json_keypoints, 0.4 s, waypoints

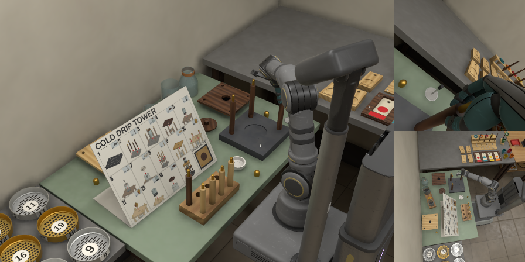R 325 -339 171, 0 1 -100, -18 -98 -1, 13, tips 13 26 104, 20 52 105, 5 52 104. Base. Camera -352 1017 1237, 48 -61 -63, -79 -62 -1
{"arm": {"points": [324.3, -340.2, 290.7, 327.8, -322.4, 170.9, 321.9, -354.8, 170.4], "thumb": [13.0, 26.2, 104.0], "index": [20.0, 51.9, 105.4], "middle": [5.1, 51.6, 104.5]}, "base": [0.0, 0.0, 0.000]}

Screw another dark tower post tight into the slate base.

{"arm": {"points": [325.7, -339.4, 291.5, 334.6, -335.5, 171.5, 316.3, -343.4, 171.5], "thumb": [16.1, 43.3, 98.0], "index": [18.0, 40.9, 101.4], "middle": [5.2, 43.4, 101.3]}, "base": [-0.1, 0.1, 0.000]}
